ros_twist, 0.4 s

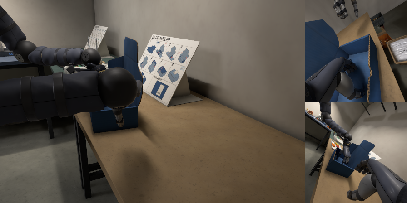R 443 -327 930, 22 45 -87, 37 78 50, 67, tips 15 6 125, 21 88 125, 4 88 125, -13 88 121, -28 90 109. L 480 -75 817, 0 0 -100, -39 92 0, 62, tips 15 -7 125, 21 -84 125, 4 -84 125, -12 -87 122, -26 -83 111. Base. Camera 248 -892 1170, 43 84 -34, 89 -45 1

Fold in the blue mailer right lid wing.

right_twist: {linear: {x: 0.057, y: -0.010, z: 0.000}, angular: {x: 0.01, y: 0.01, z: 0.04}}
right_gripper: {position: 0.068}
right_thumb: {thumb_x: 0.000, thumb_y: 0.000, thumb_z: 0.000}
right_index: {index_x: 0.000, index_y: 0.000, index_z: 0.000}
right_middle: {middle_x: 0.000, middle_y: 0.000, middle_z: 0.000}
right_ring: {ring_x: 0.000, ring_y: 0.000, ring_z: 0.000}
right_little: {little_x: 0.000, little_y: 0.000, little_z: 0.000}
left_twist: {linear: {x: 0.000, y: 0.000, z: 0.000}, angular: {x: 0.00, y: 0.00, z: 0.00}}
left_gripper: {position: 0.064}
left_thumb: {thumb_x: 0.002, thumb_y: -0.003, thumb_z: 0.001}
left_index: {index_x: 0.000, index_y: -0.004, index_z: 0.000}
left_middle: {middle_x: 0.000, middle_y: 0.000, middle_z: 0.000}
left_ring: {ring_x: 0.000, ring_y: 0.000, ring_z: 0.000}
left_little: {little_x: -0.002, little_y: 0.000, little_z: -0.001}
cmd_vel: {linear: {x: 0.000, y: 0.000}, angular: {z: 0.000}}
